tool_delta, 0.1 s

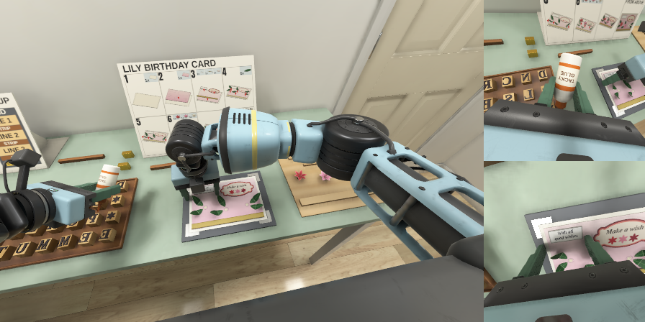R -117 463 276, -2 100 2, 97 2 23, 75. L -322 369 235, 20 66 72, 96 -1 -27, 33. Base. Head -10 49. Camera 478, 0 76 66, 100 0 0

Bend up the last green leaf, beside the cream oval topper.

R499500500500500500501 L500500500500500500491 B500500500 E501500
